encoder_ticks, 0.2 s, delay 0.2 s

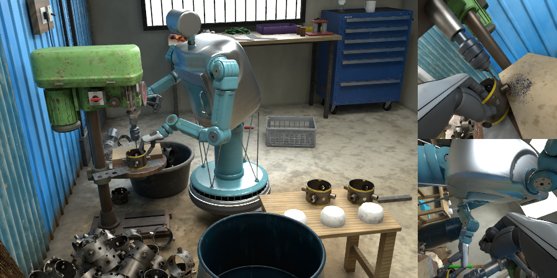R joints -32 44 24 117 -36 77 37, 310 -253 209, 47 72 -51, -29 67 68, 0, tips 15 44 123, 21 48 125, 5 44 122. L joints 31 4 -69 99 -40 -68 68, 464 -79 53, 28 -12 -95, -94 15 -30, 0, tips 15 -38 124, 22 -53 126, 4 -52 123. Torso joints 46. Base. Camera 1139 1700 897, -47 -79 -38, -85 52 -4
1684,2546,2326,3377,1633,2922,2463,0,15,44,123,21,48,125,5,44,122,2402,2096,1263,3175,1598,1270,2820,0,15,-38,124,22,-53,126,4,-52,123,46,0,0,2048

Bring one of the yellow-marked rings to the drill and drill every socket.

1684,2548,2330,3370,1637,2931,2461,0,28,75,105,17,15,103,5,36,117,2402,2096,1262,3175,1597,1270,2819,0,16,-49,120,21,-44,122,5,-51,123,46,0,0,2048
